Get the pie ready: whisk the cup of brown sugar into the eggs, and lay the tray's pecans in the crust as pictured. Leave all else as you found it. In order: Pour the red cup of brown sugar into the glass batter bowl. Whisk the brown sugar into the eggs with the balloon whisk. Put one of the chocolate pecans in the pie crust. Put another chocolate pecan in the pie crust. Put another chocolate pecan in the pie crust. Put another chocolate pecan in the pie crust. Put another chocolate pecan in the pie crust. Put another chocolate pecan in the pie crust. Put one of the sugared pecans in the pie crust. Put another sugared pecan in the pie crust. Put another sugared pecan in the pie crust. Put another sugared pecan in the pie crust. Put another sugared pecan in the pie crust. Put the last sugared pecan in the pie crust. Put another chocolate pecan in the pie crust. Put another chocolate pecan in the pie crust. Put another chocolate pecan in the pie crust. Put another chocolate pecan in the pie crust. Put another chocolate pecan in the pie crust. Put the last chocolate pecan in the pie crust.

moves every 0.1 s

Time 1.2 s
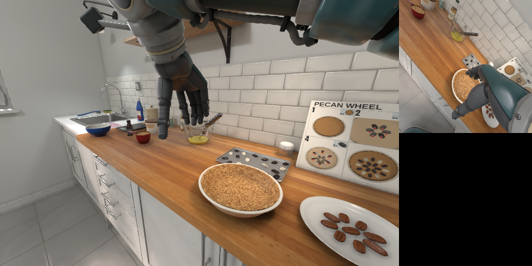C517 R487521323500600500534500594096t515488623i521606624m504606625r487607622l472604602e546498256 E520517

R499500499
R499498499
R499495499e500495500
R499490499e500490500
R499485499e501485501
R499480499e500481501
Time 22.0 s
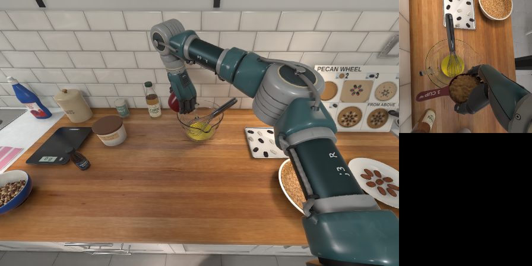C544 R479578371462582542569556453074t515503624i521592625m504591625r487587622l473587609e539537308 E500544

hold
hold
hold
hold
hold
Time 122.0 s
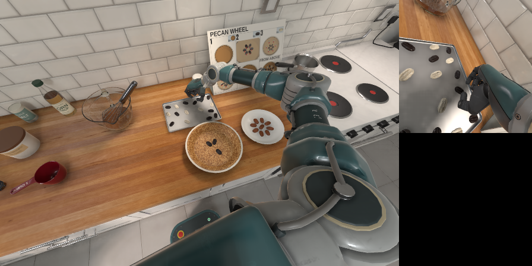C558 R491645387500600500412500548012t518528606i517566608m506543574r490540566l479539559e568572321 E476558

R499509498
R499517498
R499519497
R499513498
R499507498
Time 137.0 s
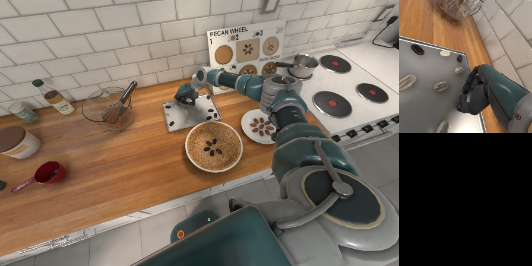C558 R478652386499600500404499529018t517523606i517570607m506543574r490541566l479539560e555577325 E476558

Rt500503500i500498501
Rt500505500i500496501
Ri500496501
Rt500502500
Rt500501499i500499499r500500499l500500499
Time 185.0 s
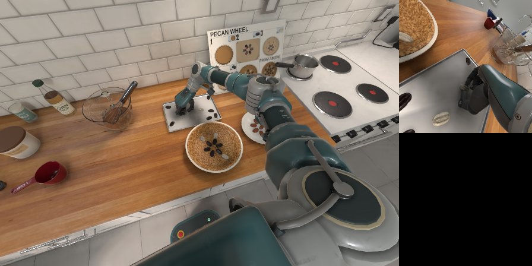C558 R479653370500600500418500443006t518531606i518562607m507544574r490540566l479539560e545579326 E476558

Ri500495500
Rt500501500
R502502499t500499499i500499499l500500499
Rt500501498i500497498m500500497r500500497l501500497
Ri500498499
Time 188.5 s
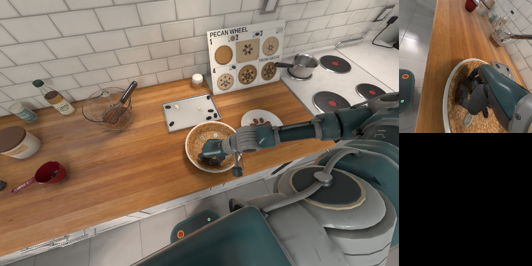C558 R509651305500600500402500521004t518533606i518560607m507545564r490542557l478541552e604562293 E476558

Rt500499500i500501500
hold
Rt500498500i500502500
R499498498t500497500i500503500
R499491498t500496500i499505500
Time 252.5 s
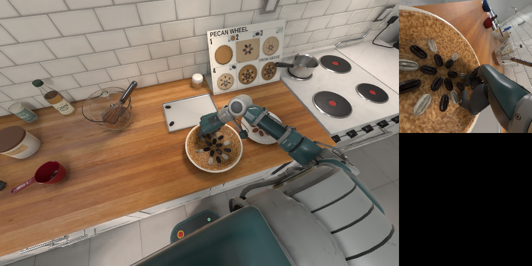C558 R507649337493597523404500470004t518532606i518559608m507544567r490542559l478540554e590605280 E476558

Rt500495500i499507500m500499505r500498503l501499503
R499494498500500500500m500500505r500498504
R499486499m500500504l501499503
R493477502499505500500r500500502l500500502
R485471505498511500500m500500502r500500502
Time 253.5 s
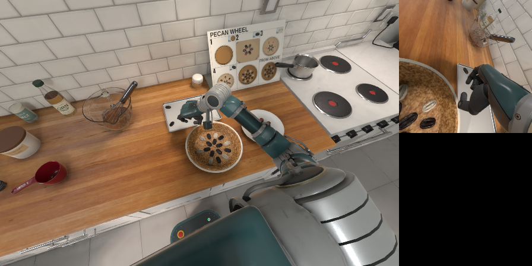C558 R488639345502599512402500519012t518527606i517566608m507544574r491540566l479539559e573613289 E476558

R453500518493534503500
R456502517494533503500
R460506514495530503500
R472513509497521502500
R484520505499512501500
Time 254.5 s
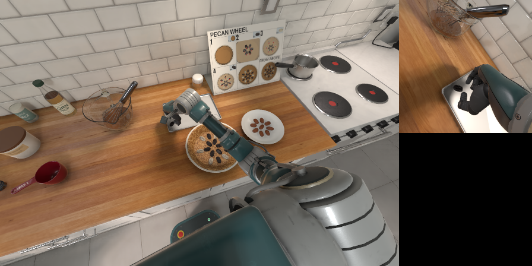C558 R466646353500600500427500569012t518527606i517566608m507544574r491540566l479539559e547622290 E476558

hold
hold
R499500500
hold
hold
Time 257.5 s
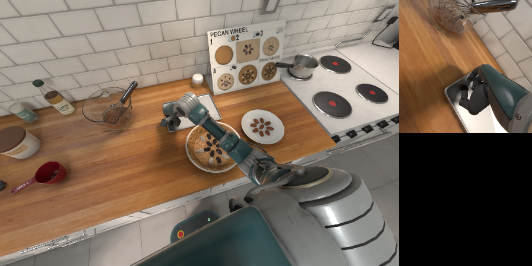C558 R466649353500600499427500569004t517533606i518559608m507544565r490540559l479540553e547623288 E476558

R505465493501505499500
R516468483502514497500t501504498i501496498m500501499r499501499l500501499
R527477473503524495500e505510481
R535488466504530493500e505514472
R537495464504533492500r500501499
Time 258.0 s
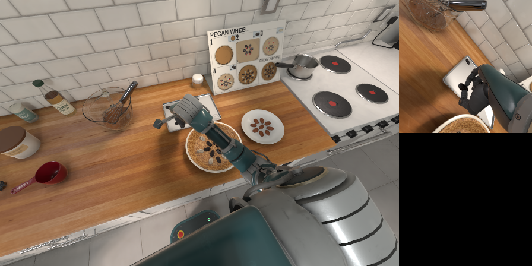C558 R478637342508600503456500590004t518533606i518559608m507545564r490541558l478541552e548626283 E476558

R538499464502534492500
R538501464501535492500
R537503464501534491500
R534507466500531491500e488512467
R526518474499523493500e487512461
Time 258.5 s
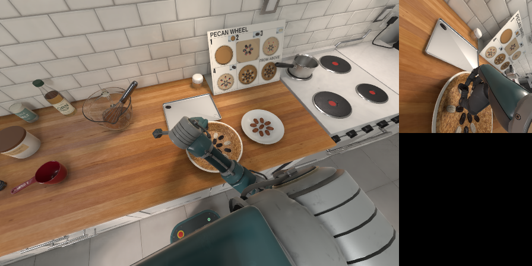C558 R497638325521598497513501599004t518533606i518559608m507545564r490542557l478541552e547631268 E476558

R516528483499515495500e495508465
R507528492500507497500
R502521497500503498500
R500511499
hold
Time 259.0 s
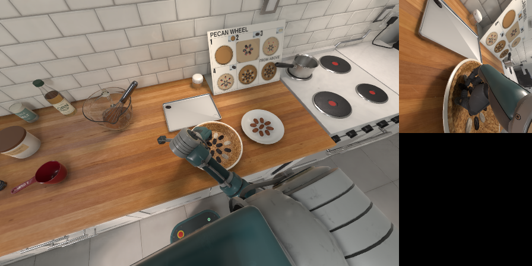C558 R501649323524597494522501597004t518533606i518559608m507545564r490542557l478541552e547634257 E476558

hold
hold
R500500498t499502499i500498499
R500501498t500500499i500499500
Rt500499500i500501500
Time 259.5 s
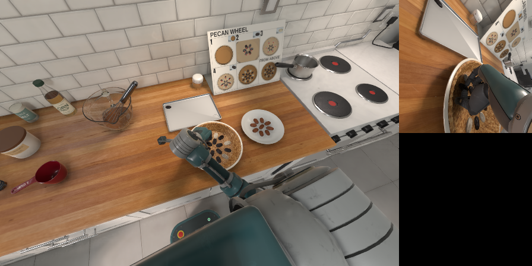C558 R501649322524597494522501597004t518533606i518559608m507545564r490542557l478541552e547634257 E476558

R499500499t500498501i500502500
Rt500497501i500503500
R499497499t500496500i500505500m500499503r500500502l500500502
R499490499i499504500m500500506l500500503
R498482500501498500500t499498500m499500506r500499506l500499503
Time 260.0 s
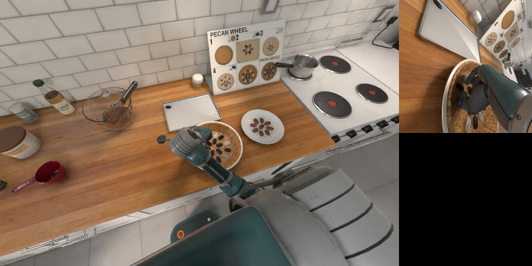C558 R501648322524597494522501597010t518529606i518564608m507544567r490542559l478541554e546634258 E476558

R493473507502493501500m499500506l500500503
R486470516504487502500m500499504r500500503l501498503
R475478528507478504500m500499503r500500502l501499503
R467490537510470505500r500500502l501499503e515492525
R464497542511466507500m500500501e522490525
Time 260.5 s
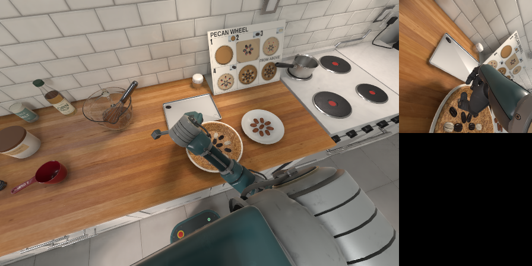C558 R489637337517598512487490599011t517528606i517565608m506543574r490541565l479539559e547631268 E476558

R463499544511465508500r500499501e524487525
R462500544510465510500e523485527
R461500544509464511500
R461501545507464512500
R462500544506465513500
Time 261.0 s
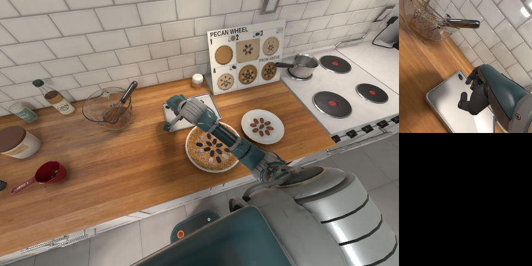C558 R470637358491596528439472574011t517528606i517565608m506543574r490540566l479539560e556623285 E476558

R468499539504470513500
R473499533503475512500
R476499529502478510500e495473535
R478500529501479509500e481480529
R477501529501480509500e468486525
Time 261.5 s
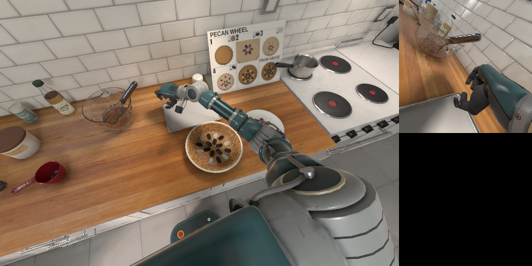C558 R453637377460590520418456536011t517528606i517565608m506543574r490540566l479539560e555610303 E476558

R477503527501481509500
R481508521501484507500
R486512513501488506500
R493509505
hold
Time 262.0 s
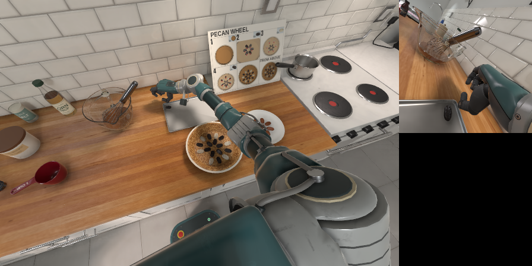C558 R446641384448585511417447518011t517528606i517565608m506543574r490540566l479539560e537606310 E476558

hold
hold
R500503499500505500500
R500507500500510500500
R501510500500512500500
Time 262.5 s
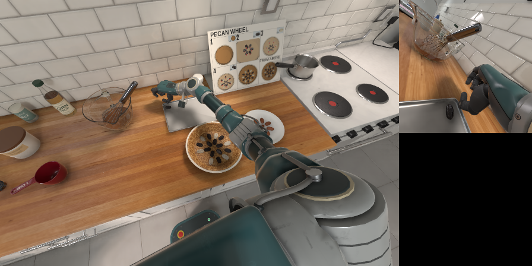C558 R446643385449585514419447524011t517528606i517565608m506543574r490540566l479539560e538608308 E476558

R501511500501511500500
R501511500
R500508499500503500500
R500504497
R500501493
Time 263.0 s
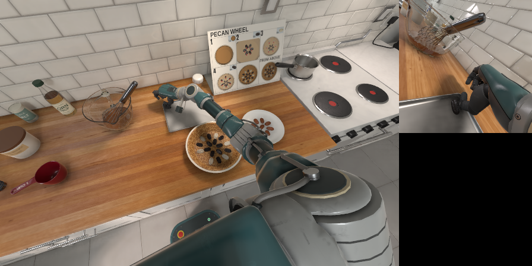C558 R447648385451585519422447532011t517528606i517565608m506543574r490540566l479539560e539611306 E476558

R500499490
R501499488
R501499488
R501498490
R500491493
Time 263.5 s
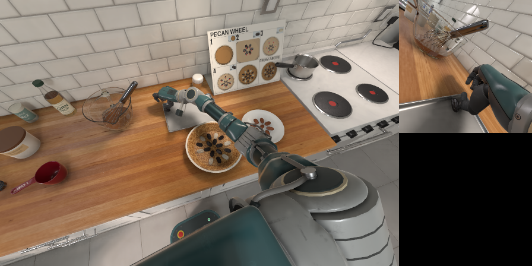C558 R447647381451585520422447532011t517528606i517565608m506543574r490540566l479539560e543612304 E476558

R501485496500502499500
R504481496498507496500e512495503
R506481495496513493500e510499499
R508487494494519491500e505504494
R510495494493522490500e497509491
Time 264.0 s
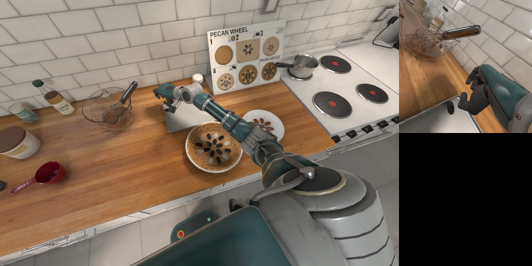C558 R451640379465591523425458551011t517528606i517565608m506543574r490540566l479539560e548612303 E476558

R511498495492525490500
R513499495490528489500
R515499494488531489500
R516499494486531490500
R515500494486530491500
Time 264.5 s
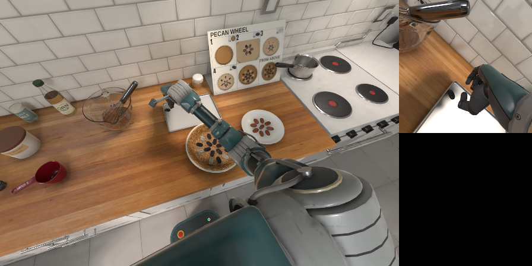C558 R460640377491599514456483588011t517528606i517565608m506543574r490540566l479539560e539618297 E476558

R513501494486527493500
R511506494488522495500
R507512496492515496500
R504513497495509497500
R501508498
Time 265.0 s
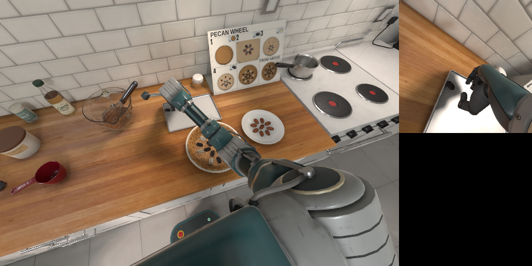C558 R464644375500600500483500599011t517528606i517565608m506543574r490540566l479539560e530618297 E476558

R500502498
hold
hold
R493504498500502500500e499496506
R486510497500504500500e497493509
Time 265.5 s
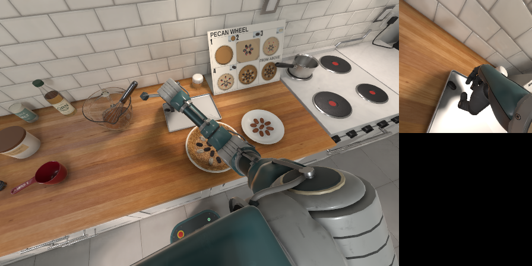C558 R463646374500600500486500599011t517528606i517565608m506543574r490540566l479539560e529618298 E476558

R483515497500505500500e495492509
R484516497500505500500e494493507
R490515497e496497504
R496512498
R500507498
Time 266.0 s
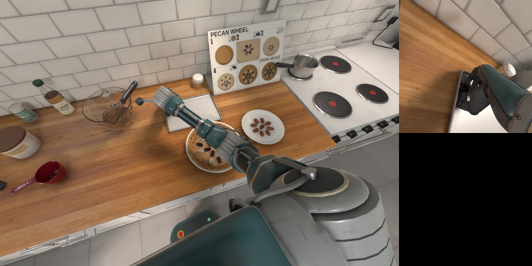C558 R458653374500600499491501600011t517528606i517565608m506543574r490540566l479539560e528616300 E476558

hold
hold
Ri500501501
Rt500503500i500498501
Rt500505500i500496501
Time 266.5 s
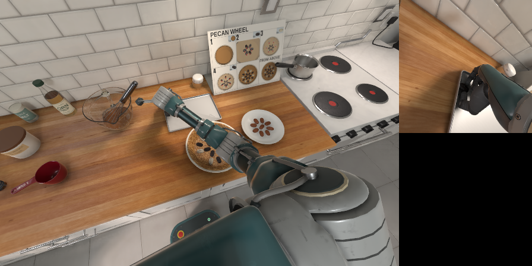C558 R458653374500600500491500600009t517529606i518564607m506543574r490540566l479539560e527616300 E476558

hold
R500502498i500495500
Rt500502500i500495500
Rt500497500i500499500
Rt500500499i500498499m500500499r500500499l500500499
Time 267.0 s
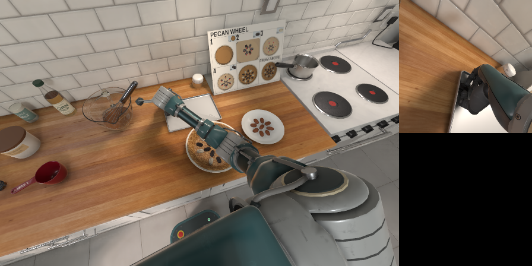C558 R458653374500600500491500600005t517532606i518560608m506543574r490540566l479539560e527616300 E476558

Rt501502498m500500497r500500497l500500497
Rt501503499i501497499
Rm500500497r500500497l501500497
Ri501496499m500500497r500500497l501501498
Ri500496499m500500497l501501498
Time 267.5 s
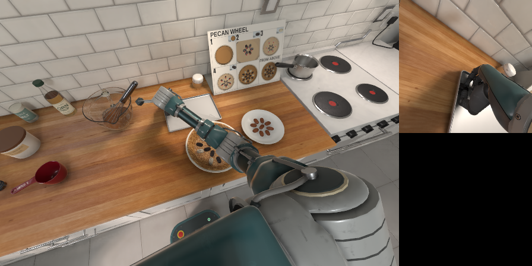C558 R458653374500600500491500600004t518533606i519560607m506543569r490540561l479540556e527616300 E476558

Rm500500497r500500497l500500498
R500500498
R500494498t500502499m500500497r500501498l500501498
R500485498
R501473496500499500500
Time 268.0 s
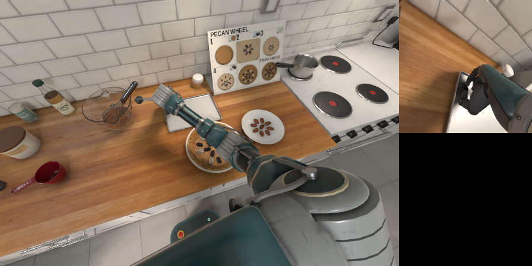C558 R458650374500600500491500600003t518533606i518559607m506543565r490541558l479541553e528615300 E476558

R504466491500498499500t500503499i501496499m500501499r499501499
R514468479500494498500
R524475465501489496500
R532487454501485495500
R535495449501484495500e551507484
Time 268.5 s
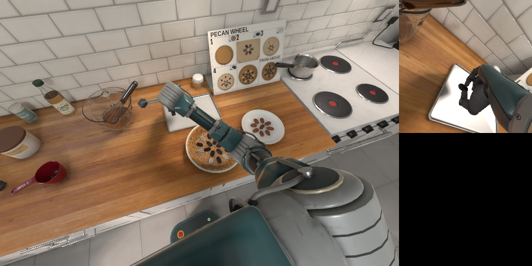C558 R467637361504600502477499597004t518533606i519559608m506544564r490541558l478541553e540617298 E476558

R536500447501483494500
R536501446501483494500
R536501446501483494500
R536500446502483495500
R536500447502482495500
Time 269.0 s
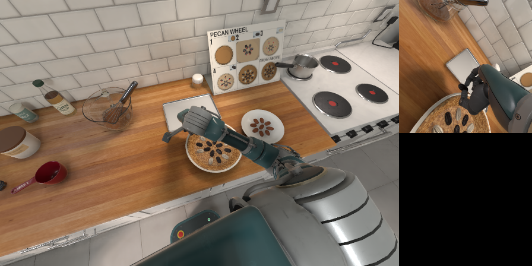C558 R488637333512599509447499585004t518533606i519559608m506544564r490541558l478541553e567617287 E476558

R536501447502482495500
R535504448503483495500e559470476
R532509452503485496500e554464477
R523519464501489497500
R513527478500493498500
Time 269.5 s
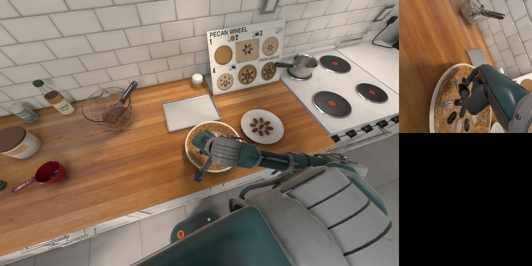C558 R502640313516597517428499570004t518533606i519559608m506544564r490541558l478541553e594604275 E476558

R505526490
R501519497
R499510499
R499504499
hold
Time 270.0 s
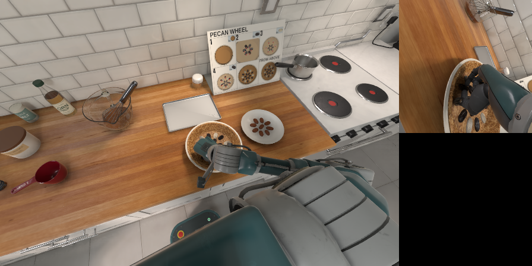C558 R504649310516597517427500568004t518533606i519559608m506544564r490541558l478541553e596603271 E476558

hold
R499500500t499502499i500497498r500501500
Rt500501500i500499500
Rt500499500i500501500r500499500
Rt500498500i500502500r500499500
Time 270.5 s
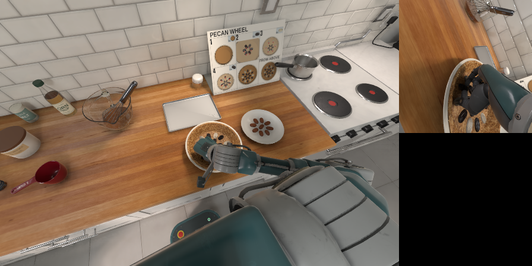C558 R504649310516597517427500568004t518532607i518559608m506544564r490541558l478541553e596603271 E476558

Rt500497501i500503500
R499498499t500495501i499506500m500499503r500500502l500500502
R500493500t500497500m500500506r500498503l501498503
R502488503m500499507r500500505l501498503
R507488511499500503500m500500506r500500504l501499503
